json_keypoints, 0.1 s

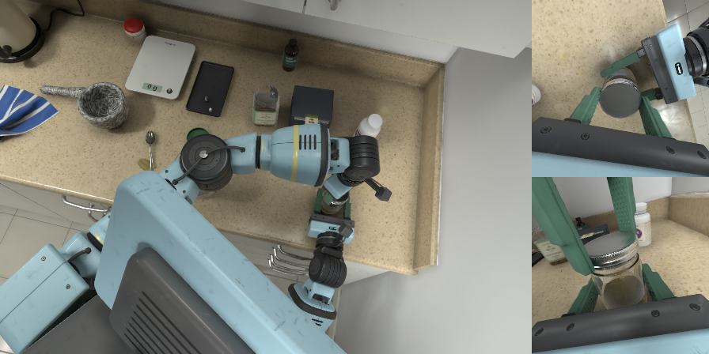R 608 20 52, 83 53 -17, 54 -84 1, 64. L 601 16 111, 0 -2 -100, -99 15 -1, 61. Base. Camera 228 -15 962, 30 21 -93, 68 -73 5
{"right": {"points": [508.0, -44.0, 72.9, 585.1, 54.9, 52.1, 630.3, -15.9, 52.6]}, "left": {"points": [600.8, 17.7, 231.0, 561.4, 21.5, 110.7, 641.4, 9.7, 111.3]}, "base": [0.0, 0.0, 0.000]}

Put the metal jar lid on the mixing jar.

{"right": {"points": [508.0, -44.1, 73.0, 587.6, 50.8, 52.1, 627.6, -11.7, 52.6]}, "left": {"points": [599.4, 18.5, 229.0, 569.0, 33.3, 108.5, 631.5, -1.0, 109.6]}}
